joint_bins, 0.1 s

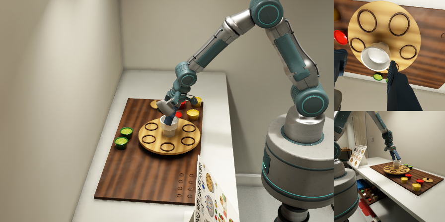R joints -5 25 114 -16 26 27, 586 17 1014, 29 -10 -95, 16 99 -5, 90. Torso joints 230. Base. Camera 414 1546 2026, 10 -84 -53, -99 -11 0

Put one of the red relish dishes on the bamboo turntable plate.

134 126 125 134 135 118 255 128 128 128 128
